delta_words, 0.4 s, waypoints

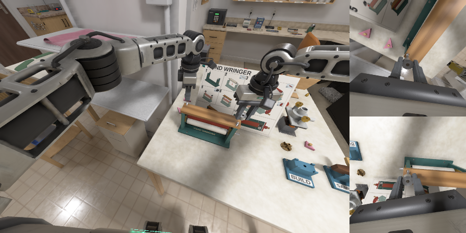R 257 334 303, 0 100 0, -100 0 7, 25. L 57 335 429, 0 100 0, -7 0 -100, 27. Base. Head 4 48. Camera 544, 0 74 67, 100 0 0

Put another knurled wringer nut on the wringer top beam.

R down 19 near 2 close 25 L right 0 close 27 B500500500
